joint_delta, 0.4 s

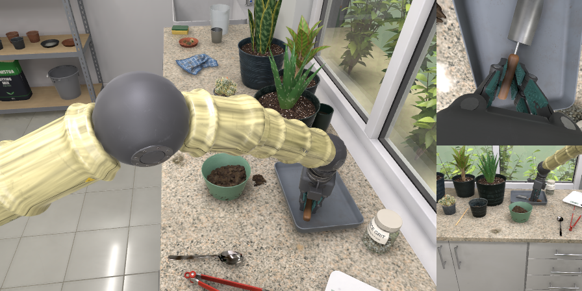R joints 137 48 -14 71 -17 -46 -44, 727 -818 890, 20 3 -98, 14 -99 0, 19. Torso joints 595. Camera 75 -835 1603, 69 32 -65, 42 -91 0

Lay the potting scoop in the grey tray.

R499500501499501499500527
